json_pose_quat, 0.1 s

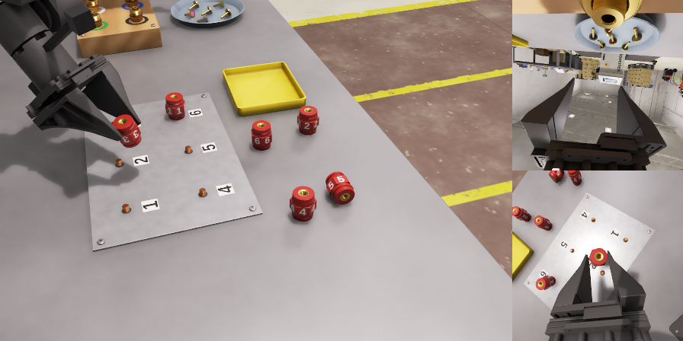R 288 -204 78, 53 -37 -76, -59 -81 -1, 32. L 358 296 106, 89 -6 -46, 10 99 7, 75. Camera 395 -759 435, 8 78 -63, 99 -12 -2
{"right": {"position": [0.288, -0.204, 0.078], "rotation": [0.101, 0.891, -0.291, 0.332], "gripper": 0.032}, "left": {"position": [0.358, 0.296, 0.106], "rotation": [0.520, 0.062, 0.852, 0.001], "gripper": 0.075}}

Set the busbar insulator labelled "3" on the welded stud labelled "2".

{"right": {"position": [0.278, -0.193, 0.078], "rotation": [0.125, 0.915, -0.202, 0.325], "gripper": 0.022}}
